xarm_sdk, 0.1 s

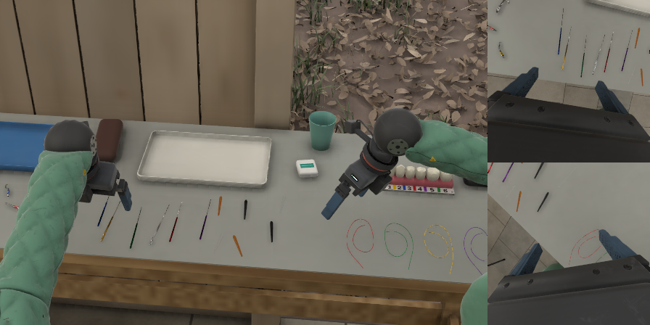R 622 -498 106, 39 11 -92, -2 -99 -13, 110. L 981 -161 128, 20 -34 -92, -86 -51 0, 110. Camera 27 538 1069, 51 -62 -59, -77 -64 0
right.set_servo_cartesian([622.2, -497.7, 105.8, -172.2, -22.3, -4.0])
right.set_gripper_position(850)
left.set_servo_cartesian([981.1, -160.5, 127.8, -179.9, -23.5, -59.6])
left.set_gripper_position(850)

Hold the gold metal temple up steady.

right.set_servo_cartesian([632.3, -489.9, 102.0, -170.9, -20.3, -7.5])
left.set_servo_cartesian([980.9, -160.6, 127.9, -179.9, -23.5, -59.6])
